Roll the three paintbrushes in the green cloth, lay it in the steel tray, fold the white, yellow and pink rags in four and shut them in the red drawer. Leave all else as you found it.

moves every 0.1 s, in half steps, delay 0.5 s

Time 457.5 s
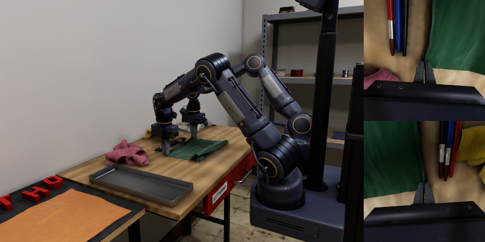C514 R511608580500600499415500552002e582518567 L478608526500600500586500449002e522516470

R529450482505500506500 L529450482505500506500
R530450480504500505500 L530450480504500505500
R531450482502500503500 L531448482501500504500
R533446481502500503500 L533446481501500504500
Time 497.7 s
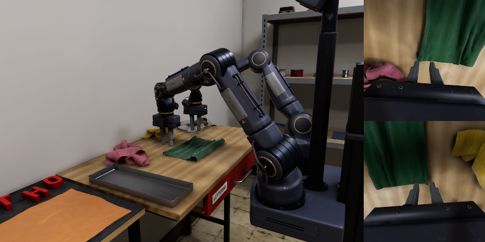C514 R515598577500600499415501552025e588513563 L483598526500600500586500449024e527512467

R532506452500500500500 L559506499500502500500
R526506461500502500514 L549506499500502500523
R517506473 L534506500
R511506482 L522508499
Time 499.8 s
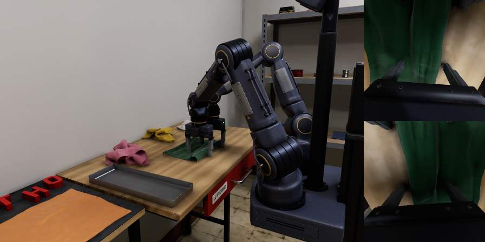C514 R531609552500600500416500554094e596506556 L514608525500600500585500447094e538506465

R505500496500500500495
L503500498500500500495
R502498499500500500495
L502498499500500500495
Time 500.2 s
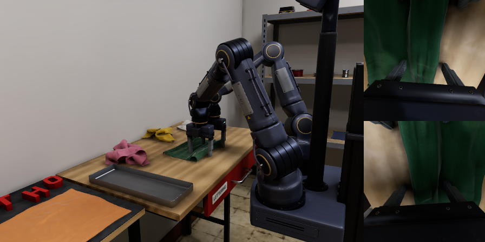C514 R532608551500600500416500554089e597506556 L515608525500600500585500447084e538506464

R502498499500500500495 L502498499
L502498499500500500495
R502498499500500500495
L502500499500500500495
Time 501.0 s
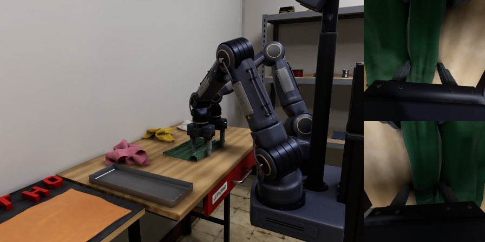C514 R533608551500600499416500554069e597506556 L516608524500600500585500447064e539506464

R502498499500500500495
L502498499500500500495
R500498500500500500495
L500498500501500502495
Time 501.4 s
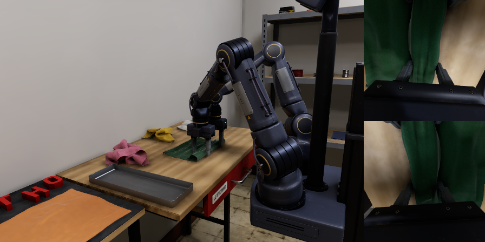C514 R533608551500600499416501554054e597506556 L516608524500600500585500447054e539506464

R502500499501500502495
L502500499500500500495
R502498499500500500495
L502500499500500500495
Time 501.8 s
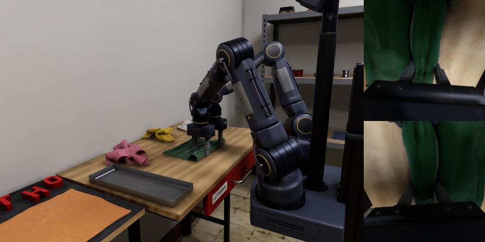C514 R533608551500600499416501554044e597506556 L516608524500600500585500447044e539506464

R502498499500500500495 L502498499
L502498499500500500495
R502498499500500500495
L502500499500500500495
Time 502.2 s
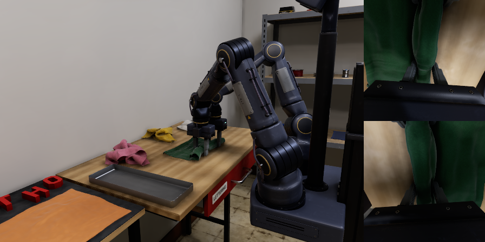C514 R533608551500600500416500554034e598506556 L516608524500600500585500447034e539506464

R502500499500500500495
L502498499500500500495
R502500499500500500495 L500498500
L500498500500500500495
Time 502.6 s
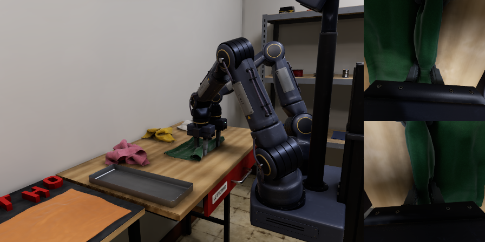C514 R533608551500600500416500554029e598506556 L516608524500600500585500447026e539506464

R500500500500500500495
hold
hold
R502500499501500502510
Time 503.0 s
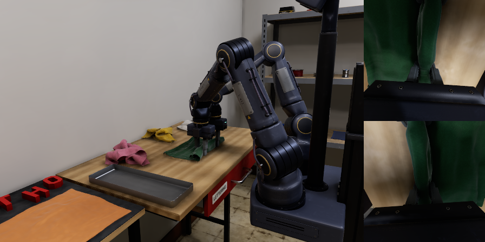C514 R533608551500600499416500554024e598506556 L516608524500600500585500447023e539506464

R502500499501500502509
hold
hold
hold
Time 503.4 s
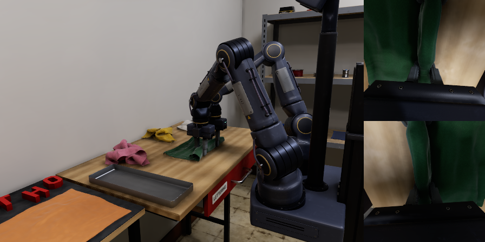C514 R533608551500600499416501554023e597506556 L516608524500600500585500447023e539506464

R502494499
R502488499
R500486497
R499486498
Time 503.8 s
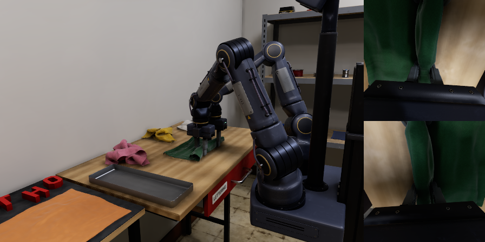C514 R533608551500600500416500554033e598506556 L516608524500600500585500447023e539506464

R500490500
hold
hold
R502500499500500500497
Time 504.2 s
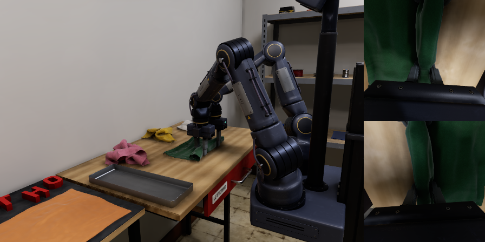C514 R533607551500600500416500554032e599506556 L516608524500600500585500447023e539506464

hold
hold
R502498499500500500497
hold
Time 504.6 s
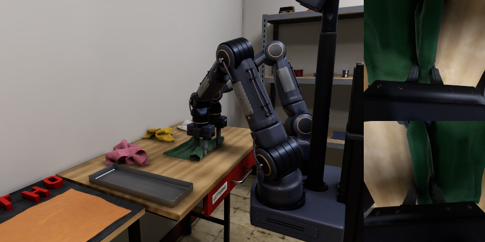C514 R533606551500600500416500554032e599505556 L516608524500600500585500447023e539506464

R502498499500500500497
hold
R502498499500500500497
hold
R502500499500500500497
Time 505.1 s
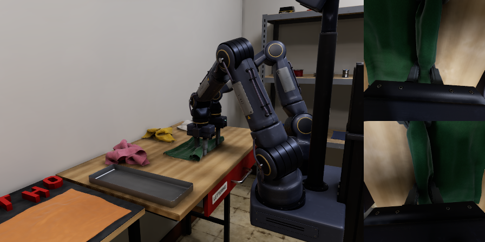C514 R533606551500600500416500554026e599505556 L516608524500600500585500447023e539506464

hold
R502500499500500500497
hold
R502498499500500500497
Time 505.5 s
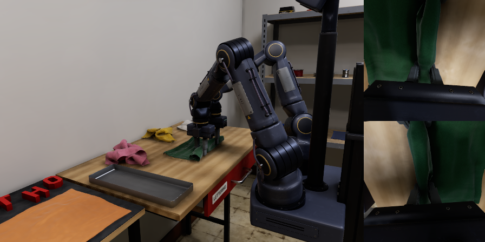C514 R533606551500600500416500554020e599505556 L516608524500600500585500447023e539506464

hold
hold
R500500500
hold
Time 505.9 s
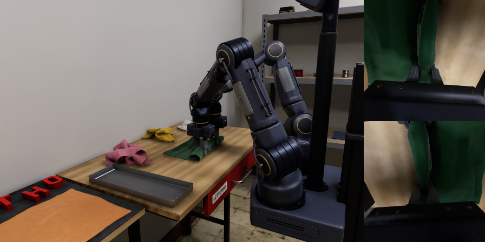C514 R533606551500600499416500554015e599505556 L516608524500600500585500447023e539506464

hold
hold
hold
hold
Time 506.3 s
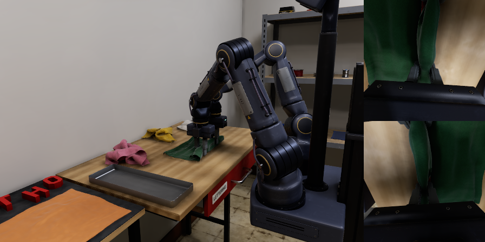C514 R533606551500600499416501554014e599505556 L516608524500600500585500447023e539506464

hold
hold
hold
hold
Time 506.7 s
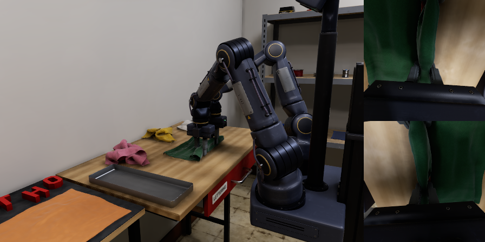C514 R533606551500600499416501554014e599505556 L516608524500600500585500447023e539506464

hold
hold
hold
hold
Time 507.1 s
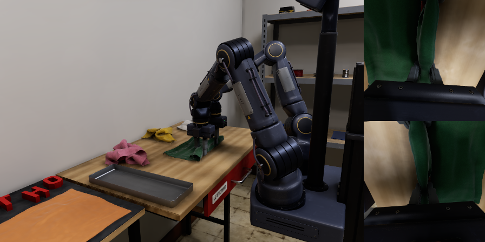C514 R533606551500600499416501554014e599505556 L516608524500600500585500447023e539506464

hold
hold
hold
hold
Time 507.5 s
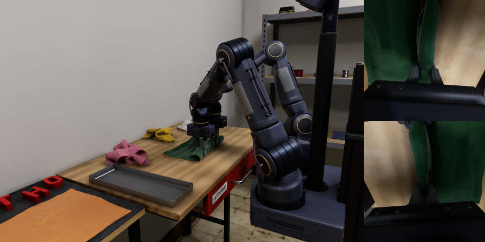C514 R533606551500600499416501554014e599505556 L516608524500600500585500447023e539506464

hold
hold
hold
hold
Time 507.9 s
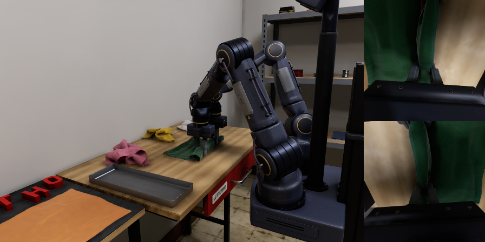C514 R533606551500600499416501554014e599505556 L516608524500600500585500447023e539506464

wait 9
L502498499500502500505
hold
hold
L502498499500500500510
hold
hold
hold
hold
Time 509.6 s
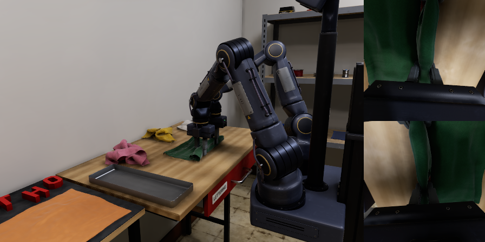C514 R533606551500600499416501554014e599505556 L516608524500600499584500446023e539506464

hold
L502498499
L502492499
L502488499
L502486499
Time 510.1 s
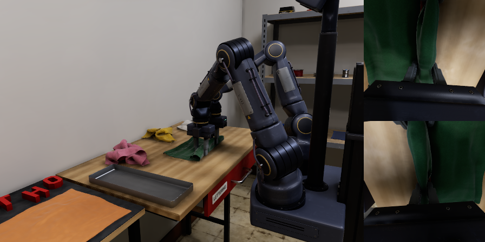C514 R533606551500600499416501554014e599505556 L516608524500600499584500446033e539506464

L502488499502500499497
hold
hold
L500498500498500501497
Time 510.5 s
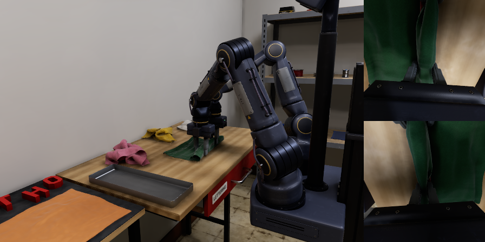C514 R533606551500600499416501554014e599505556 L516607524500600499584500446033e539506463

hold
L502498499501500502497
hold
L502500499500500500497
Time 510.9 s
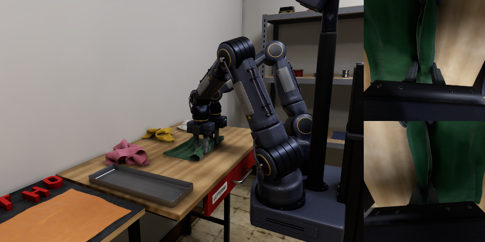C514 R533606551500600499416501554014e599505556 L516606524500600500584500446030e539505462

hold
L502500499500500500497
L502498499
L502500499500500500497
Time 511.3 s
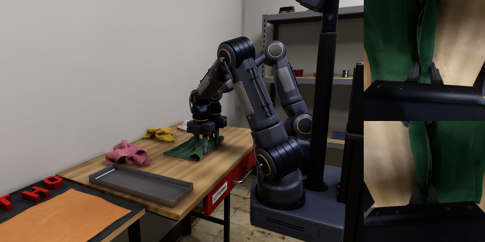C514 R533606551500600499416501554014e599505556 L516605524499600500584500446024e539505462

hold
L502498499500500500497
hold
hold
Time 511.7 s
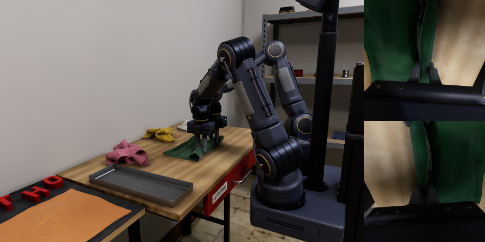C514 R533606551500600499416501554014e599505556 L516606524500600500584500446018e539505462

hold
R500496500495500494500 L498498501496500491500
R497496500491500484500e470510502 L497498502490500483500
R494498502487500479497 L495498504489500481500
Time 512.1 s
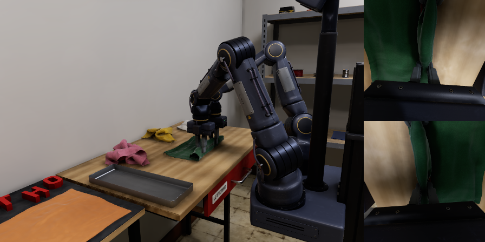C514 R533606551500600499416501554014e599505556 L516605524500600500584500446014e539505462

R494496502487500479500 L497496502489500481500
R497496502486500481500 L497496502487500479500
R497498502486500481500 L497498502487500479500
R496500501487500479500 L497500502487500479500
R496498501487500479500 L497500502487500479500
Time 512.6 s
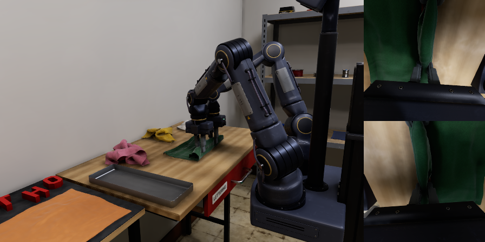C514 R532605551506600496416507554014e596506557 L515605525506600496584493447014e537507465

R497498502487500479500 L495498504487500479500
R495500504486500481500 L495498504486500481500
R494500502487500482500 L497500502486500481500
R496500501487500479500 L497502502487500479500
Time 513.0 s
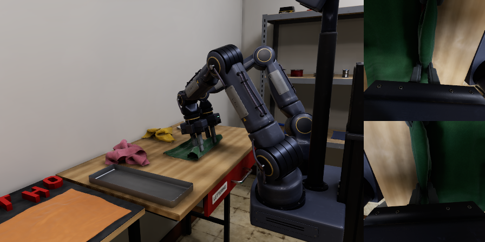C514 R531605552521597486419525552014e588511559 L514605525521597487582475448014e531511470

R496502501487500479500 L494502502487500479500
R495504504487500479500 L495502504487500479500
R495504504487500479500 L495504504487500479500
R496504501487500482500 L497504502489500481500
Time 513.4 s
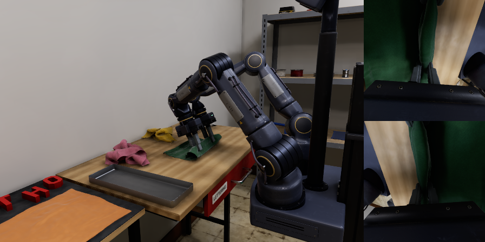C514 R530605553536590477424543549014e579517562 L513605526536591477576458451014e525517477

R498504501492500489500 L498502501492500489500
hold
hold
hold
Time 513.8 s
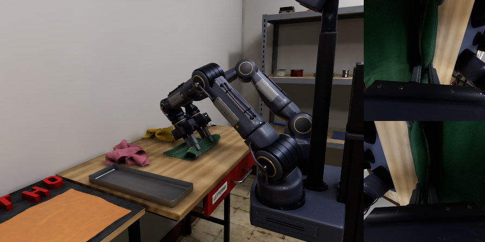C514 R528605553549581468432559544014e570525564 L511605527549581468568442456014e520526484

hold
R502500499 L502498499
R502498499501500502510 L502498499501498502510
L502496499
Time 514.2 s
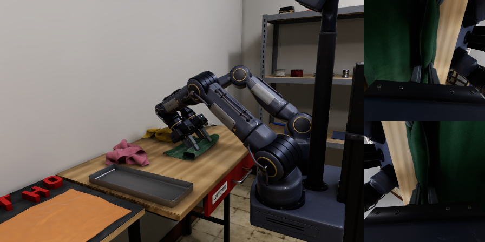C514 R528606554557574463438567540014e566531565 L511606527556574463563433460014e516532488

R503496498 L502496499500500500500
hold
hold
hold
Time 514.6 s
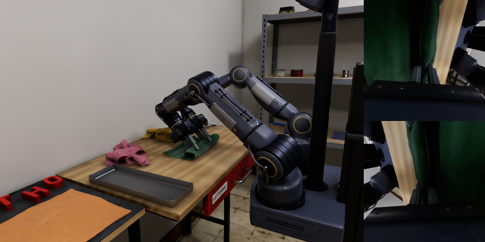C514 R528606554557574463438567540014e566531565 L511606527556574464563433460014e516532488

hold
hold
R496492501 L496492501
R491484504 L491484504
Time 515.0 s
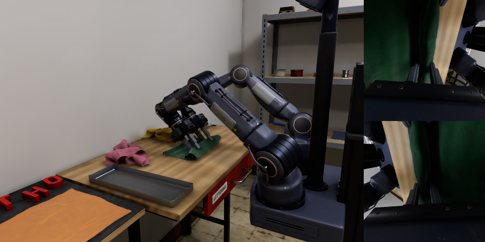C514 R528605554556574464437567540024e566530565 L511605527556574464563433460023e517531487

R488480507 L488480507
R485478511501500502500 L484480509502500503500
R483476517507500510500 L478478506508500511500
R482476523513498521500 L471476504513498521500
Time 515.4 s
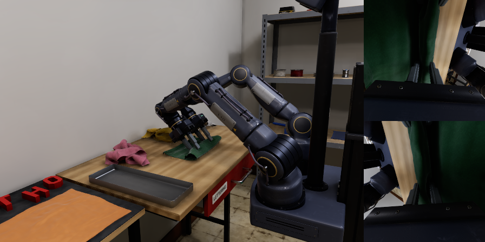C514 R528605554556574464437567540024e566530565 L511605527556574464563433460023e517531487

R482474530516498525500 L462474498516498525500
R482476536517498527500 L455476496517498527500e518468477
R479480540517498527500 L454480494517498527500
R481486539516498525500 L456486495516498525500
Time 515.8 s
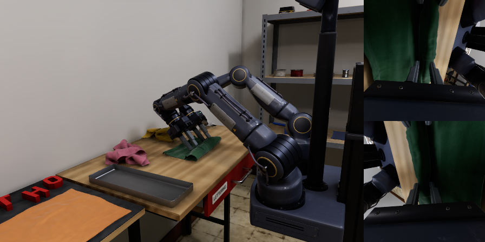C514 R525602556556575464437567540024e565531565 L508602529556575464563434460024e516532488

R484494536515498524500 L458492493513500525500
R485498533515500524500 L462498495512500523500
R485500531514500522500 L463500497514500522500
R487500529514500522500 L465500496514500522500
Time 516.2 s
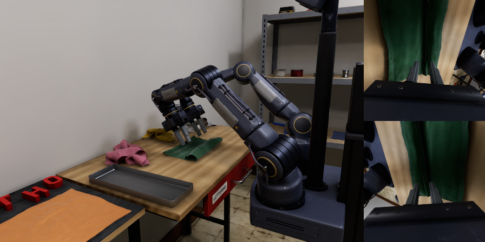C514 R520596562542587473426550546024e570525564 L499597529542587474574451455024e519526483

R487502527514500522500 L466502495514500522500
R487506527514500522500 L466504495514500522500
R487508527514500522500 L466508495514500522500
R490510524513500521500 L471510494513500521500
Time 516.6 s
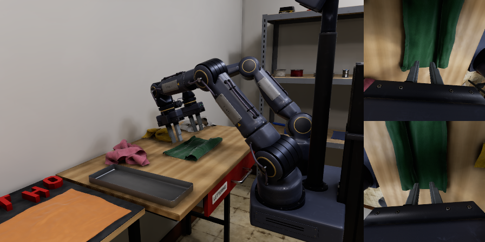C514 R516595570526595484418530549024e576521564 L490595528525595484582470451024e522520477

R495506514507500512500 L484506495507500512500
hold
hold
hold
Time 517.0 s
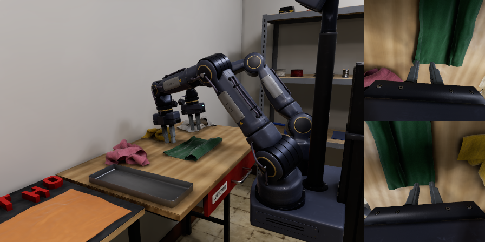C514 R513596577508600495415509552024e583516564 L481596528507600496585491449024e525515471

R511502467498500497495e497494485 L538500507498500497495
R520504439496500491500 L572504517497500492500
R524504431496500491494 L583506519496500491494
R521508437493500490494 L573508516493500490500
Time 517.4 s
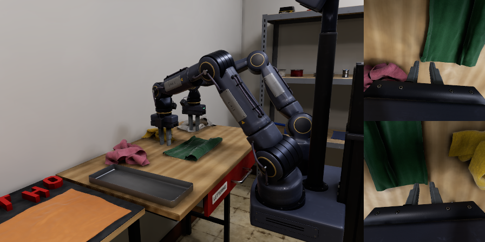C514 R511597580500600499414500552024e585515564 L478597527500600500586500448024e525514469

R518510447493500490500 L562512514492500489500
R515512457495500489496 L553512511495500489500
R514514468495500489500 L539512506495500489500
R511514477493500490497 L528514502496500491494
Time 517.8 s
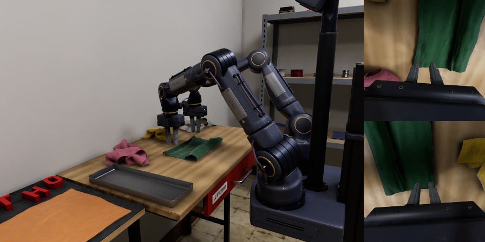C514 R514598572504600497415505552018e585514562 L487598529503600498586496448024e527513470

R508516487 L517518500498500494500
R508520494 L509520496499500498496
R508522497 L506520495
R504522499 L503520498500500500497
